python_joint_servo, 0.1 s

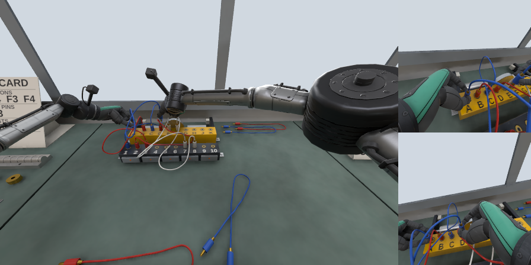R joints 117 5 -112 66 61 -42 125, 717 125 151, 29 63 -72, 91 -42 0, 3, tips 16 34 124, 16 59 126, 7 45 64, -10 43 57, -22 41 52. L joints 91 42 -76 46 121 -51 2, 738 263 91, -1 -68 -74, -100 0 1, 3, tips 15 -35 125, 16 -60 126, 6 -45 64, -10 -43 57, -22 -42 52. Torso joints 170. Base. Camera 192 -4 428, 81 -4 -58, -4 -100 1
right.servo_j([2.039, 0.083, -1.951, 1.159, 1.063, -0.729, 2.183])
right.gripper.move(0.003)
right.move_thumb(0.016, 0.034, 0.124)
right.move_index(0.016, 0.059, 0.126)
right.move_middle(0.007, 0.045, 0.064)
right.move_ring(-0.010, 0.043, 0.057)
right.move_little(-0.022, 0.041, 0.052)
left.servo_j([1.596, 0.728, -1.329, 0.796, 2.112, -0.885, 0.035])
left.gripper.move(0.003)
left.move_thumb(0.015, -0.035, 0.125)
left.move_index(0.016, -0.060, 0.126)
left.move_middle(0.006, -0.045, 0.064)
left.move_ring(-0.010, -0.043, 0.057)
left.move_little(-0.022, -0.042, 0.052)
torso.move(0.170)
base.move(0.000, 0.000, 0.000)

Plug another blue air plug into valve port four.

right.gripper.move(0.000)
right.move_thumb(0.016, 0.040, 0.122)
right.move_index(0.016, 0.052, 0.124)
right.move_middle(0.007, 0.045, 0.063)
right.move_little(-0.021, 0.041, 0.051)
left.servo_j([1.588, 0.724, -1.325, 0.788, 2.114, -0.883, 0.026])
left.gripper.move(0.000)
left.move_thumb(0.016, -0.043, 0.122)
left.move_index(0.017, -0.051, 0.124)
left.move_middle(0.007, -0.045, 0.063)
left.move_little(-0.021, -0.042, 0.052)
